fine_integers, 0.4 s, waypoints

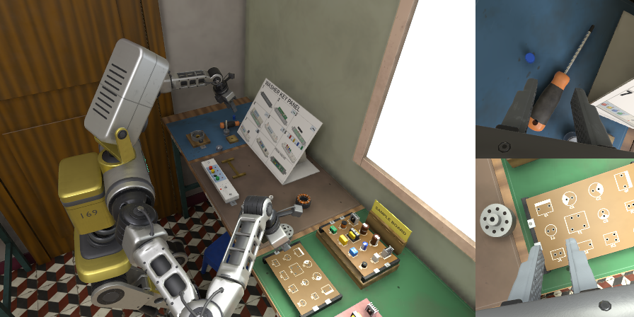R 428 -311 133, 43 0 -90, 0 -100 0, 25. L 582 499 102, 41 9 -91, 27 -96 3, 38. Base. Camera 88 -790 932, 29 71 -64, 93 -38 0
42791,-31061,13346,30635,-26,6947,2550,58169,49858,10248,-30121,-4286,-6624,3829,0,0,0

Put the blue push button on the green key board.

42810,-31025,13335,30638,-23,6943,2550,61339,54480,6339,-28511,-7128,-7115,3829,0,-3,-1
